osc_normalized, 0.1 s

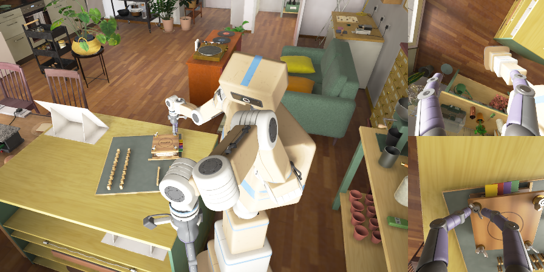R 247 -688 102, -1 1 -100, 32 95 0, 18, tips 0 -18 146, 0 17 146. L 339 423 615, 0 0 -100, 0 -100 0, 126, tips 0 75 146, 0 -74 147. Base. Camera 371 775 1241, -16 -76 -63, -97 22 -1

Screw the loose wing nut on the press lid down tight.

[0.000, 0.000, -0.004, -0.011, 0.004, -0.350, 0.71, 0.000, 0.000, 0.000, 0.000, 0.000, 0.000, 0.000, 0.000, 0.000, 0.000, 0.000, 0.000, -1.00, 0.000, 0.000, 0.000, 0.000, 0.000, 0.000, 0.000, 0.000, 0.000]
